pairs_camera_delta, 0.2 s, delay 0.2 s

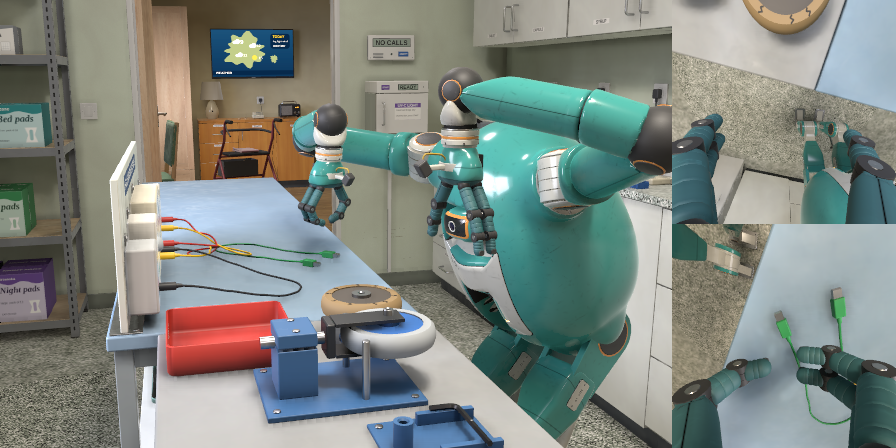R -24 0 1609, -5 96 26, -74 13 -66, 24, tips 0 -21 130, 12 20 130, -12 20 130. L 198 20 1163, 1 98 20, -42 -18 89, 126, tips 0 75 145, 12 -74 147, -12 -74 147. Base. Camera 1260, -1 -98 -20

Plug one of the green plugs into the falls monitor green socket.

R: position x=+3 y=+4 z=-2 rotation rx=+0.1 ry=+30.4 rz=+6.0 thumb thumb_x=+0 thumb_y=+0 thumb_z=+0 index index_x=+0 index_y=+0 index_z=+0 middle middle_x=+0 middle_y=+0 middle_z=+0 | L: position x=+0 y=+0 z=+0
